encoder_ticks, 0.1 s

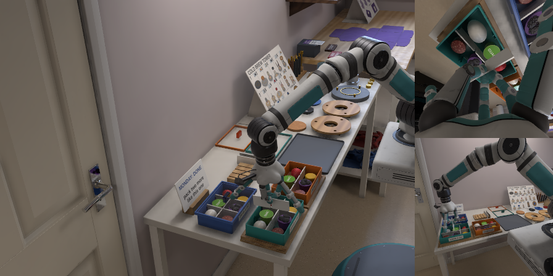R joints -53 39 78 -1 69 144, 423 480 114, -6 -11 -99, -1 -99 11, 1, tips 0 -4 145, 112 -37 129, 6 10 145, -5 10 145, -113 -37 129. Torso joints 584. Base. Camera -2 1631 988, 43 -77 -47, -89 -46 -6
1444,2496,2940,2039,2834,3687,1,0,-4,145,112,-37,129,6,10,145,-5,10,145,-113,-37,129,584,0,0,2048

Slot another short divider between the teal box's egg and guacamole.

1425,2512,2921,2046,2837,3703,0,0,10,134,112,-37,129,-1,-1,138,1,-1,138,-112,-37,130,584,0,0,2048
